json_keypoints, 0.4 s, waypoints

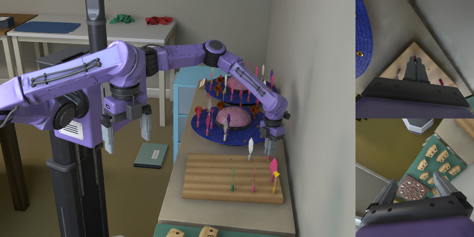R 403 -331 439, 0 0 -100, 39 92 0, 94. L 557 395 73, 0 0 -100, 86 -51 0, 6. Base. Camera 959 -1064 965, -44 78 -45, 87 49 0
{"right": {"points": [402.5, -331.2, 559.3, 380.4, -383.7, 439.3, 424.7, -278.7, 439.3]}, "left": {"points": [557.0, 394.9, 192.9, 568.1, 388.0, 72.9, 546.0, 401.2, 72.8]}, "base": [0.0, 0.0, 0.000]}

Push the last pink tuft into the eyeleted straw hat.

{"right": {"points": [402.1, -331.4, 559.4, 380.1, -383.8, 439.3, 424.3, -278.8, 439.4]}, "left": {"points": [525.7, 476.6, 311.5, 535.0, 471.7, 191.5, 517.5, 481.4, 191.4]}}
